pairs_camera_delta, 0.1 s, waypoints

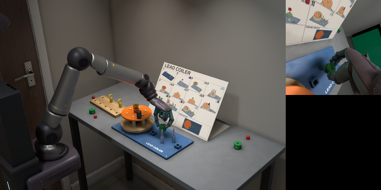R 97 144 1643, -5 99 15, 95 9 -29, 29, tips 15 24 124, 23 68 125, 5 68 125, -10 43 56, -22 42 51. Base. Camera 1733, -5 -90 -44

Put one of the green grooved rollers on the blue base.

rotation rx=+0.0 ry=-0.1 rz=+0.0 grip=-14 thumb thumb_x=+1 thumb_y=+0 thumb_z=+0 index index_x=+0 index_y=-1 index_z=+0 middle middle_x=+0 middle_y=-1 middle_z=+0 ring ring_x=+0 ring_y=+0 ring_z=+0 little little_x=+1 little_y=+0 little_z=+0 | base forward=+0 left=-1 turn_left=+0.0
